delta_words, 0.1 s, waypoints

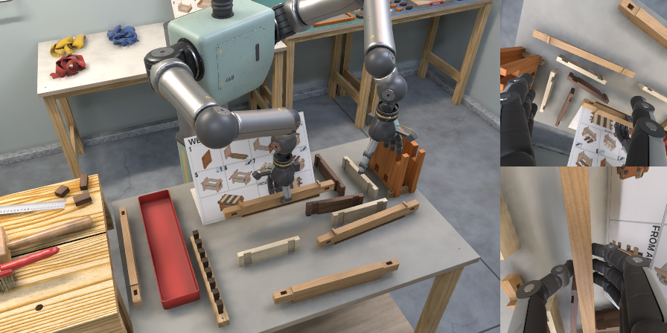R 69 1046 1070, -2 100 2, -34 -3 94, 16, tips 0 -18 144, 23 16 146, 0 16 146, -23 16 146. L 350 862 1036, 0 100 0, -74 0 -67, 126, tips 0 76 145, 23 -74 147, 0 -74 147, -23 -74 147. Base. Camera 1995, -2 65 76, 100 3 0

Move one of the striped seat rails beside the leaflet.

R left 6 down 16 away 9 tipaway 0 close 14t500526487i500485494m500485494r500485494 L right 1 tipaway 0 B501500500
